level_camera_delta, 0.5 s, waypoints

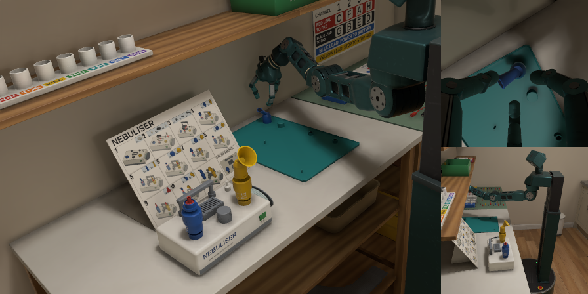R 89 710 1718, -15 96 23, 94 21 -27, 51, tips 0 -34 152, 29 17 152, -29 17 153. Base. Camera 827, -6 47 88, 99 13 0

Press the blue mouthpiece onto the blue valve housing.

R499508516498523516501t500500499i501501500m500500499 B500500500
